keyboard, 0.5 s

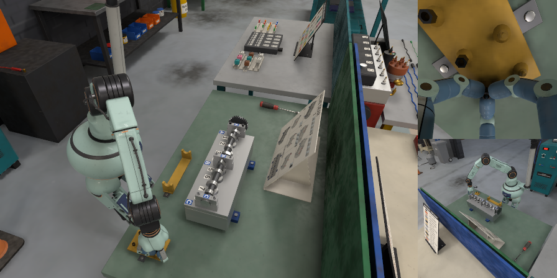R -195 931 471, 0 100 1, 99 0 17, 5, tips 0 -12 132, 9 5 132, -8 5 132. Base. Camera 945, -1 66 75, 100 2 0

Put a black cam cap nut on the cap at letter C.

> d1 r18 w4 q2 x5 index 1 0 1
